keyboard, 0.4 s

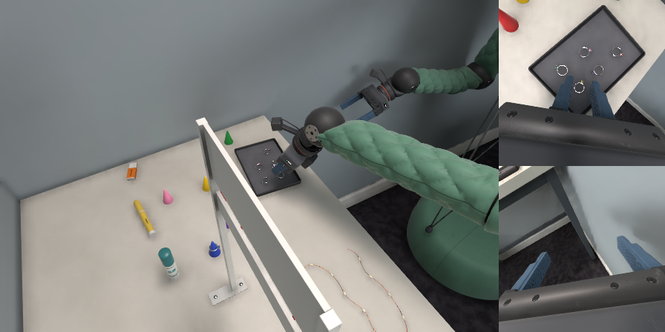R 314 766 986, -85 48 -20, -16 12 98, 110. L 47 662 644, -43 85 30, 57 0 82, 29. Camera 1506, -4 71 70, 100 5 0

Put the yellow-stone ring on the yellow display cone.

L> f12 e1
